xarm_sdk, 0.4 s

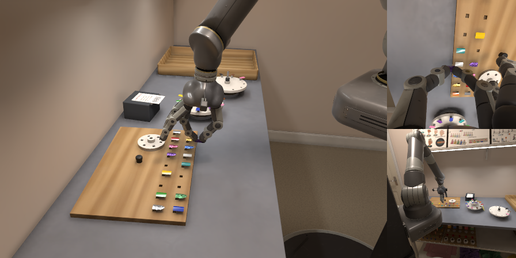R 441 343 117, 5 5 -100, 73 68 7, 3, tips 0 -15 176, 30 100 173, 0 11 179, -30 100 173. Base. Camera -113 880 580, 63 -59 -50, -67 -74 2
arm.set_servo_cartesian([440.9, 343.1, 116.5, 175.9, -0.1, 133.4])
arm.set_gripper_position(15)
arm.move_thumb(0.0, -14.8, 176.3)
arm.move_index(30.3, 99.9, 173.3)
arm.move_middle(0.0, 11.3, 178.6)
arm.move_ring(-30.3, 99.8, 173.5)
base.move(0.0, 0.0, 0.0)

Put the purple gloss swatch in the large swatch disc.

arm.set_servo_cartesian([495.4, 233.8, 131.0, 177.5, 0.3, 133.1])
arm.set_gripper_position(0)
arm.move_thumb(0.0, -9.3, 174.4)
arm.move_index(30.3, 100.0, 173.2)
arm.move_middle(0.0, 3.4, 175.5)
arm.move_ring(-30.3, 99.8, 173.4)
